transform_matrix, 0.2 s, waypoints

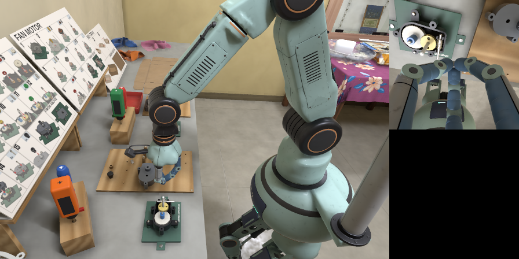R 381 39 121, 0 -1 -100, -32 -95 1, 1, tips 0 -10 146, 8 4 146, -5 3 145. Base. Camera 357 527 671, -9 -80 -60, -100 5 8
matrix: 0.949 -0.316 -0.004 0.381 -0.316 -0.949 -0.007 0.039 -0.002 0.008 -1.000 0.121; gripper: 0.001; thumb: 0.000 -0.010 0.146; index: 0.008 0.004 0.146; middle: -0.005 0.003 0.145
base: 0.000 0.000 0.000

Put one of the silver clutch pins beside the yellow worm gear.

matrix: 0.895 -0.445 0.000 0.376 -0.445 -0.895 0.001 0.063 0.000 -0.001 -1.000 0.121; gripper: 0.000; thumb: 0.000 -0.008 0.145; index: 0.004 0.002 0.144; middle: -0.001 0.001 0.143
